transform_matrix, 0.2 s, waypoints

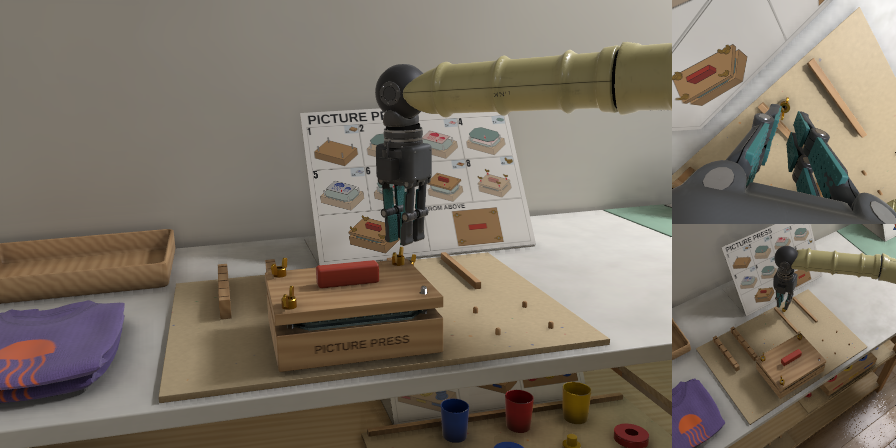R 967 -59 79, -1 0 -100, -88 -47 1, 20. Base. Camera -13 318 376, 93 -25 -26, -26 -96 -4
matrix: 0.472 -0.882 -0.007 0.967 -0.882 -0.472 -0.001 -0.059 -0.002 0.007 -1.000 0.079; gripper: 0.020
base: 0.000 0.000 0.000

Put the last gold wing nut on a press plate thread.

matrix: 0.465 -0.885 0.002 0.973 -0.885 -0.465 -0.006 -0.069 0.006 0.001 -1.000 0.061
